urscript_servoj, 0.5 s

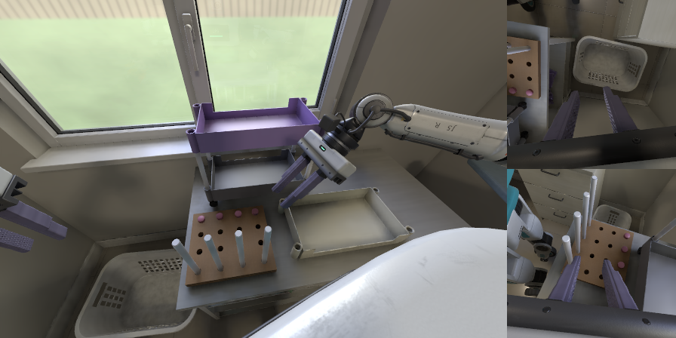R joints 48 85 -47 125 -62 66 129, 353 -213 1022, 7 63 -77, 99 -10 0, 40. L joints 98 59 -85 108 95 -95 -130, 452 280 1044, 9 -2 -100, -1 100 -2, 44. Torso joints 399. Base. Head -25 44. Camera 144 -35 1372, 65 -31 -69, -42 -91 0
servoj([0.8445, 1.4864, -0.8200, 2.1878, -1.0862, 1.1516, 2.2494]) # right
rq_move(176) # right
servoj([1.7104, 1.0372, -1.4891, 1.8882, 1.6514, -1.6668, -2.2722]) # left
rq_move(168) # left
set_torso([0.399])
set_base([0.000, 0.000, 0.0000])
set_head([-0.4383, 0.7669])

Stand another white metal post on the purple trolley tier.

servoj([0.6461, 1.5902, -0.9717, 2.3045, -1.0558, 0.8504, 1.9835]) # right
servoj([1.7109, 1.0376, -1.4893, 1.8902, 1.6503, -1.6670, -2.2708]) # left
